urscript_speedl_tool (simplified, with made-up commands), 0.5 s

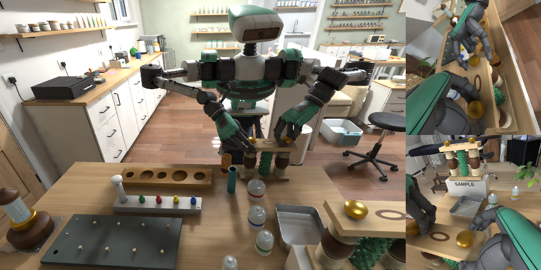R 151 379 572, 70 71 -4, -5 -1 -100, 52, tips 15 13 125, 24 80 125, 7 80 125, -10 43 56, -22 42 51. L 277 359 568, 2 100 1, 96 -2 29, 37, tips 15 -20 124, 24 -72 125, 6 -72 126, -10 -41 58, -21 -40 53. Base. Camera 530, -1 51 86, 100 2 0

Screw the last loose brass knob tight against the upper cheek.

right: speedl(in_tool([0.000, 0.000, 0.000, 0.00, 0.00, 0.00]), a=5)
right: rq_move(155)
right: set_thumb([0.000, 0.000, 0.000])
right: set_index([0.000, 0.000, 0.000])
right: set_middle([0.000, 0.000, 0.000])
right: set_ring([0.000, 0.000, 0.000])
right: set_little([0.000, 0.000, 0.000])
left: speedl(in_tool([-0.003, -0.001, -0.003, 0.01, 0.02, -1.90]), a=5)
left: rq_move(153)
left: set_thumb([0.000, 0.000, 0.000])
left: set_index([-0.002, 0.000, 0.000])
left: set_middle([0.000, 0.001, -0.002])
left: set_ring([0.000, 0.000, 0.013])
left: set_little([-0.001, 0.000, 0.004])
set_base([0.000, 0.000, 0.000])
